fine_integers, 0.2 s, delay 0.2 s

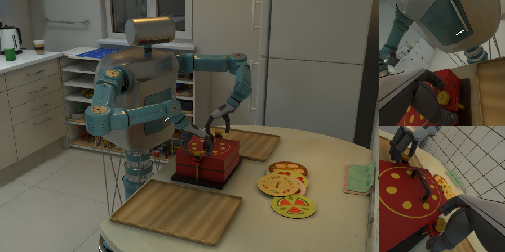R 476 -168 897, 0 0 -100, 81 59 0, 70, tips 15 4 124, 24 89 126, 6 89 125. L 426 78 898, -1 0 -100, 60 80 -1, 70, tips 15 -4 124, 24 -89 125, 6 -89 125. Base. Camera 1369 -1509 1614, -53 77 -35, 82 57 -1
47594,-16820,89683,14223,28011,-51,7003,1520,423,12429,2403,8919,12574,609,8933,12543,42603,7826,89762,-9999,-29742,88,6951,1501,-439,12407,2390,-8855,12485,649,-8926,12506,0,0,0

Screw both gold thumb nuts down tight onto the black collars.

46578,-17891,95090,13445,28392,-36,7012,1529,435,12432,2389,8899,12559,614,8910,12541,41557,8847,95072,-10000,-29747,91,6989,1506,-417,12404,2386,-8878,12484,644,-8949,12508,-8,7,4
